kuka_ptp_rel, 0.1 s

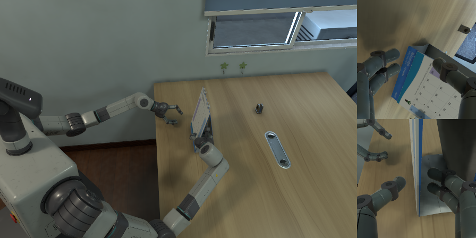R joints 33 27 0 85 -109 66 -131, 712 -250 133, 60 62 -50, 64 -75 -15, 30, tips 0 -24 146, 12 23 147, -12 23 147. L joints 55 7 -32 61 -128 49 -14, 781 -46 75, 55 -59 -59, 61 -20 77, 45, tips 0 32 145, 12 -31 147, -12 -30 147. Torso joints 190. Camera 64 -637 1059, 53 43 -73, 63 -78 0

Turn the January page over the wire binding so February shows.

R: GRIP(28.7)
R: SET_thumb({thumb_x 0.0, thumb_y 1.0, thumb_z 0.0})
R: SET_index({index_x 0.0, index_y -1.9, index_z 0.0})
R: SET_middle({middle_x 0.0, middle_y -1.9, middle_z 0.0})
L: PTP_REL {A1 0.01, A2 -0.02, A3 0.01, A4 -0.05, A5 0.02, A6 -0.01, A7 -0.03}
L: GRIP(45.3)
